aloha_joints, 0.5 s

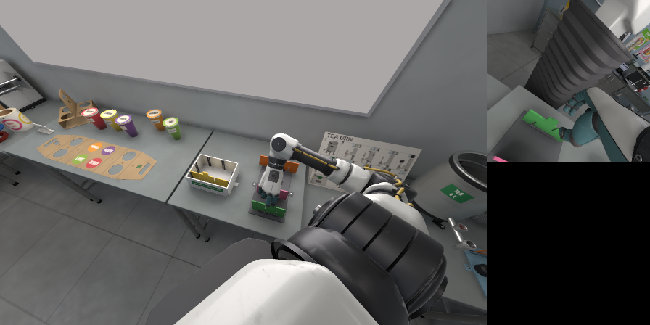R joints -10 58 120 99 -102 -95, 238 -311 150, -3 7 -100, -61 79 7, 30, tips 15 24 125, 24 69 125, 7 69 125, -10 40 66, -21 39 60. Torso joints 444. Base. Head -35 50. Camera 53 -49 742, 52 -36 -77, -57 -82 0
[-0.168, 1.015, 2.101, 1.722, -1.784, -1.664, 0.31, 0.015, 0.024, 0.125, 0.024, 0.069, 0.125, 0.007, 0.069, 0.125, -0.010, 0.040, 0.066, -0.021, 0.039, 0.060, 0.444, 0.000, 0.000, 0.000, -0.612, 0.880]

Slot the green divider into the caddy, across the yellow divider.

[-0.226, 1.056, 2.103, 1.726, -1.738, -1.690, 0.31, 0.015, 0.024, 0.125, 0.024, 0.069, 0.126, 0.007, 0.069, 0.125, -0.010, 0.040, 0.065, -0.021, 0.039, 0.060, 0.444, 0.000, 0.000, 0.000, -0.612, 0.880]
